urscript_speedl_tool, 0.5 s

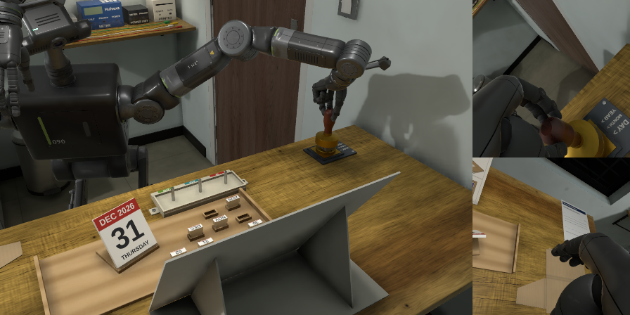R -424 332 765, 0 100 0, 12 0 -99, 96, tips 15 -12 123, 21 106 124, 4 106 125, -13 107 122, -28 104 102. L 270 520 1086, 0 100 0, 27 0 -96, 25, tips 14 -26 124, 24 -66 126, 5 -66 125, -10 -43 56, -22 -42 51. Base. Camera 1475, 0 52 85, 100 0 0

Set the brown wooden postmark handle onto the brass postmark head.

speedl(in_tool([0.000, -0.001, 0.000, 0.00, 0.00, 0.00]), a=5) # right
rq_move(0) # right
set_thumb([0.000, 0.000, 0.000]) # right
set_index([0.000, 0.000, 0.000]) # right
set_middle([0.000, 0.000, 0.000]) # right
set_ring([0.000, 0.000, 0.000]) # right
set_little([0.000, 0.000, 0.000]) # right
speedl(in_tool([0.000, -0.002, 0.022, 0.00, 0.00, 0.00]), a=5) # left
rq_move(229) # left
set_thumb([0.000, 0.000, 0.000]) # left
set_index([0.000, 0.000, 0.000]) # left
set_middle([0.000, 0.000, 0.000]) # left
set_ring([0.000, 0.000, 0.000]) # left
set_little([0.000, 0.000, 0.000]) # left
set_base([0.000, 0.000, 0.000])
